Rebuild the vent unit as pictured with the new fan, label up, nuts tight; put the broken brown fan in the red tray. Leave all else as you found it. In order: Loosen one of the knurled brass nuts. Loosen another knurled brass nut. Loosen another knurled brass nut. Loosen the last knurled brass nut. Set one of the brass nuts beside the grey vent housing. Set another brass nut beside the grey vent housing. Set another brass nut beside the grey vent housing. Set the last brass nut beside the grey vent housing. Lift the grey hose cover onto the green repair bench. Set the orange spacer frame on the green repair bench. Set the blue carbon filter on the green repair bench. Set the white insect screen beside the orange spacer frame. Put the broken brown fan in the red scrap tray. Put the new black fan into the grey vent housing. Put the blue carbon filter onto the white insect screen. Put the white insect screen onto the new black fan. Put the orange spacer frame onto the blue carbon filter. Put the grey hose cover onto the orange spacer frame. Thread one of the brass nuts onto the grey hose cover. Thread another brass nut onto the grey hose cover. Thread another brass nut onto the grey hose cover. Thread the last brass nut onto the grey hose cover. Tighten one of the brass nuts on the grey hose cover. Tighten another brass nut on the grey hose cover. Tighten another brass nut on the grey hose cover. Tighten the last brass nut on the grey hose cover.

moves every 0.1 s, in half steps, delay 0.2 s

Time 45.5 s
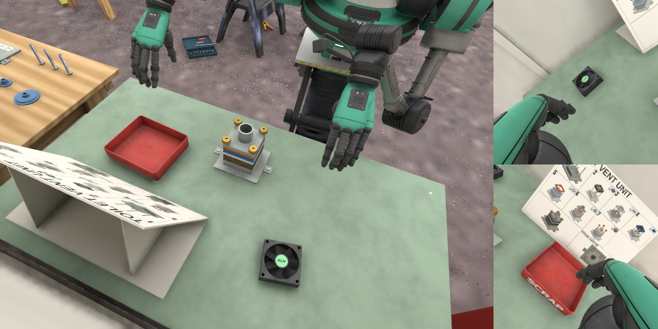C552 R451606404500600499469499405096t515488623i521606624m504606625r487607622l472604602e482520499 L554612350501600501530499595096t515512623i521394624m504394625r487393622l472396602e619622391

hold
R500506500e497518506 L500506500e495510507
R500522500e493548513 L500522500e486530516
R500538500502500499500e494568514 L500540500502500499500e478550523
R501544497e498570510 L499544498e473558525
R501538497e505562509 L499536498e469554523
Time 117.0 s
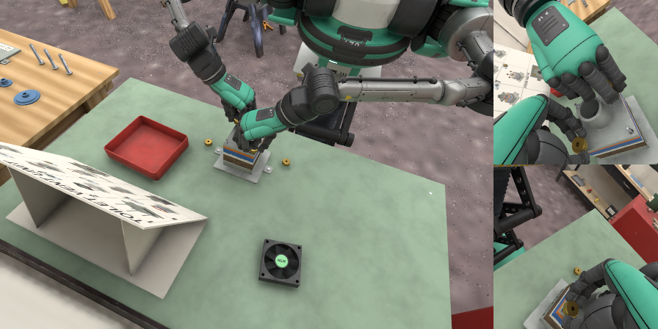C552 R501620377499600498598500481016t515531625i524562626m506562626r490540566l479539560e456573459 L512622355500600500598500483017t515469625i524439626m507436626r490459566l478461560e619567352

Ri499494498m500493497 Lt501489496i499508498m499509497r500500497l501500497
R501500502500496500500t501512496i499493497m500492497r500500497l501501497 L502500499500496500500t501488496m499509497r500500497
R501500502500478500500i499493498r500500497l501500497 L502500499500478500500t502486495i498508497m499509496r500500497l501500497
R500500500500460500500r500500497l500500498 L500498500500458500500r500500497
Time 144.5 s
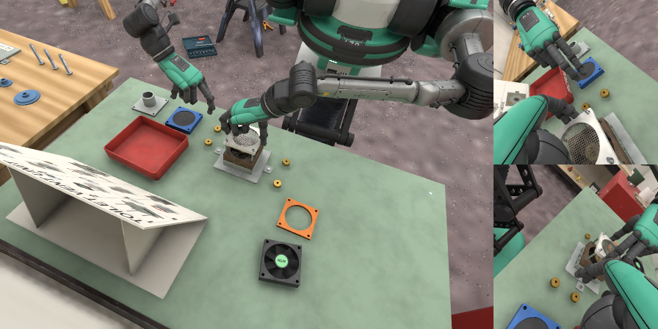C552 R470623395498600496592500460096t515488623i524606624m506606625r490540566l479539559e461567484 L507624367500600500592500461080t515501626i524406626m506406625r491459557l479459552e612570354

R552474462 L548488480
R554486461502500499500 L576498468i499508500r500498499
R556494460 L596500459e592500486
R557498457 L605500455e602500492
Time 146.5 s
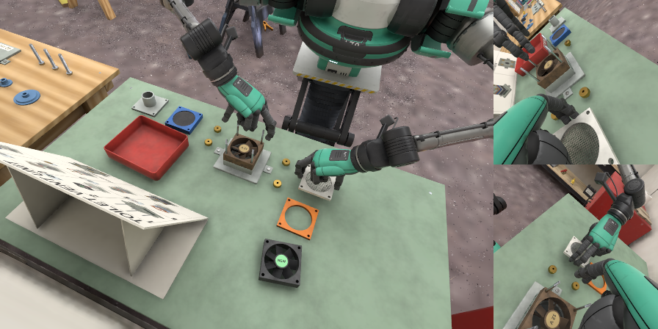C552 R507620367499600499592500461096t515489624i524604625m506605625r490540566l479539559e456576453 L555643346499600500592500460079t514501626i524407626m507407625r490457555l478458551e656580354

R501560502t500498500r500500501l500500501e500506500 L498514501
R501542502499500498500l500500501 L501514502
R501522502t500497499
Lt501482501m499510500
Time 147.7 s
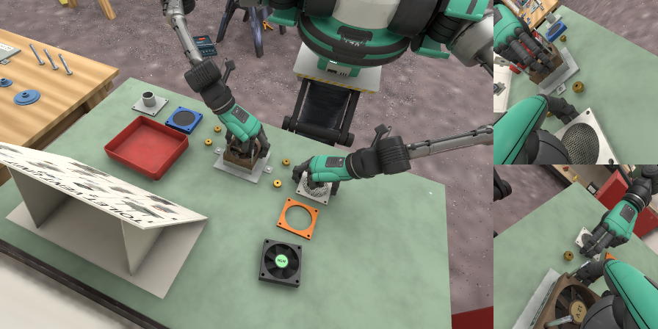C552 R507636368500600499592499461081t515499624i524595625m506595625r490540566l479539560e456578453 L555648346499600500592501460082t515503625i524406626m507406625r490457555l478458551e656582354

Rt501519501i499490501m499491500l501500497 L500468500t500506499i500493500m500489500r500502504l500501503e504480500
R500500500500502500500t501521501m499490500r500500497 L499454498500498500500t500506498i500493499
R501500502500502500500t500520500i500490501m500489499r500500497l501501497 L494464489500488500500i500494499r500502507l501502506
Rr500500497 L488486477500476500500t501503499r500500504l500501503
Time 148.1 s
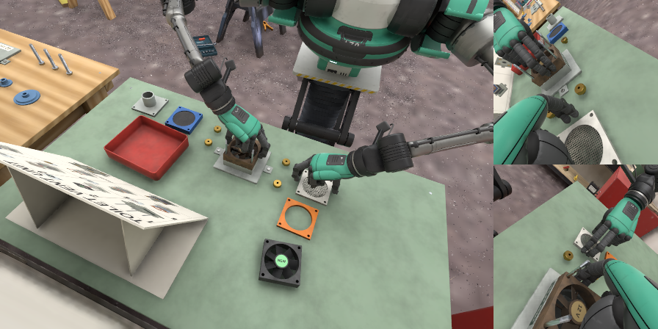C552 R507636367500600499592500461079t515501625i523595626m506595625r490540564l479539557e456578453 L555643346499600500592501461094t515507624i524398626m506398626r490458558l478459552e656579354

R500494500r500500497l500500498 L482494464500466500500t501502500r500500504
R499486498r500500497l500500498 L477494460501460502500i500497499l500500502
R500470500 L475494461501460502500r500500502
R501456502r500501498l500501498 L475494461500460500500r500500502e483480493
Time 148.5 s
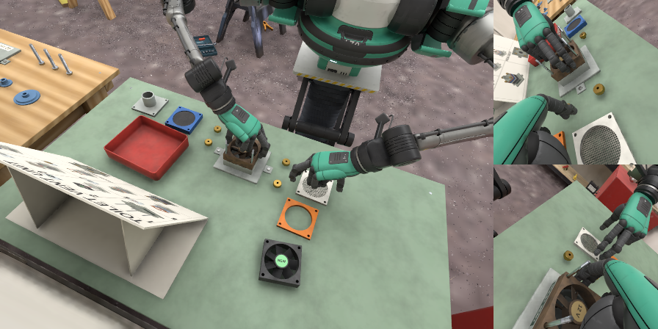C552 R507635367500600499592500460079t515501625i524595626m507595625r490540560l479540554e456577453 L552639340499600500598501480096t515512623i524396625m506394625r490459563l478460556e655577354

R501450502 L476492458498458501500l501500501e480476492
R501450502 L476492458498458501500r500501501l501500501
R500450500r499501498l500501499 L476494458500458500500
R500448500 L476492458500458500500l500501501
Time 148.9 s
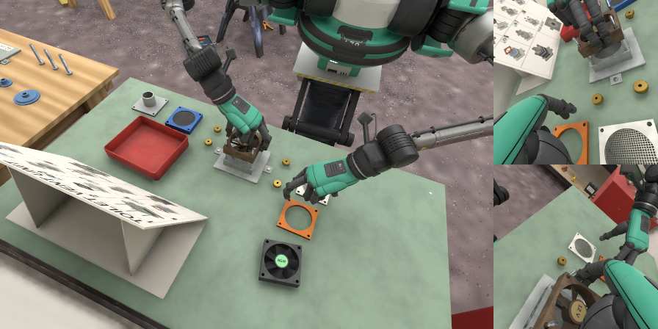C552 R507626368500600499592500460079t515501625i524595626m507595625r491541558l479541552e456575454 L547638331499600500599501511096t516512623i524394624m506394625r490459566l479460558e651573352

R501450502 L477492460500458500500
R496454500r500502499 L477492460500458500500
R471470501 L476494458500458500500
R442488505500502500500 L476494458498458501500e460490496
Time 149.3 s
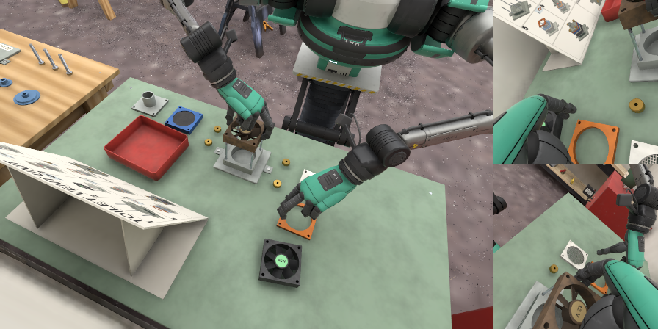C552 R507615368500600499592500460079t515501625i524595626m507595625r490542556l478542551e456574454 L542637322499600500591501541096t516512623i524394624m506394625r490460566l479461559e644571351

R408500509 L476494458498458501500e458490497
R386500509500504500500 L474492459500458500500e454494499
R377502510 L474494459500458500500e451498501
R374508509500504500500 L476492458500458500500e447498502
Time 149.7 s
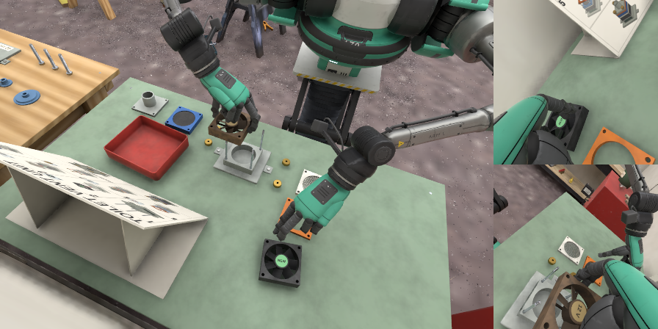C552 R491613369500600498591500459079t515501625i524595626m507595625r490543556l478542551e456573459 L536636313499600500574501568096t516512623i524394624m506394625r490460566l479461559e634570350

R377524510 L477494460500458500500e442498505
R381540510501504502500 L476492458500458500500
R386548509 L477494460500458500500
R392550509501502502500 L476494463500460500500
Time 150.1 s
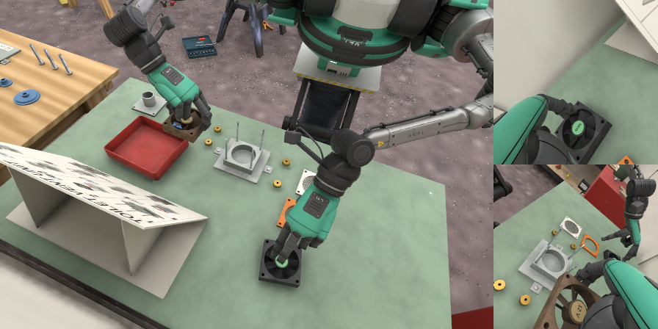C552 R464617371501600498590499456079t515501625i524595626m507595625r490543556l478542551e456573460 L531634304499600500549500587096t516512623i524394624m506394625r490460566l479461559e622570351

R411542506501502502500 L477494465497466499500
R433532505501502502500 L483496471497472499500
R465516502 L492498484500484500500
R491504500 L500498496500494500500
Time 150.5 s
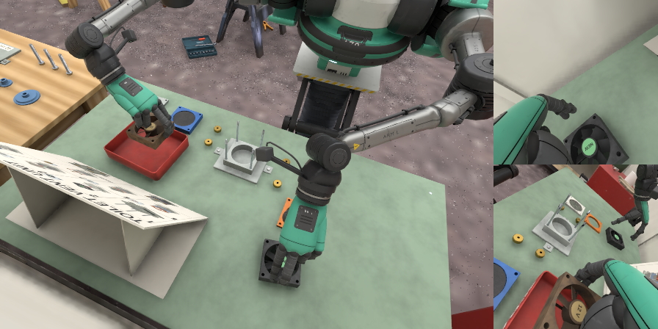C552 R445626373501600499589499455079t515501625i524595626m507595625r490543556l478542551e456575456 L527633296499600500525500597096t516512623i524394624m506394625r490460566l479461559e611571354

L503498501
hold
R500502500 L501502502t499498501i500503501m500503500
R501520502498502501500 L502512504t499493502
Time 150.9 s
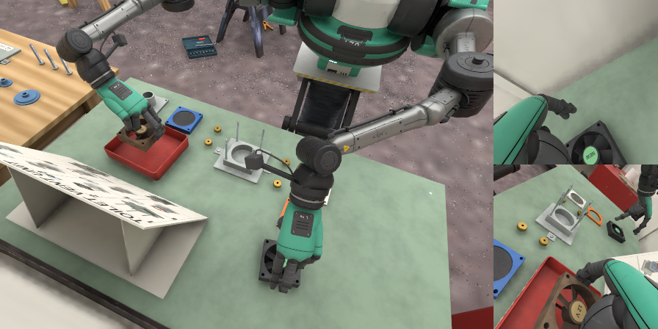C552 R440628373500600499589499454079t515501625i524595626m507595625r490543556l478542551e456576454 L526633294500600500517500598096t516512623i524394624m506394625r490460566l479461559e607572356

R504538503 L503522505t500498501i500502501m500502500
R506548503498500501500e499502503 L503528505
R505548502 L503530505500498500500
R503536501 L502528504t500501500
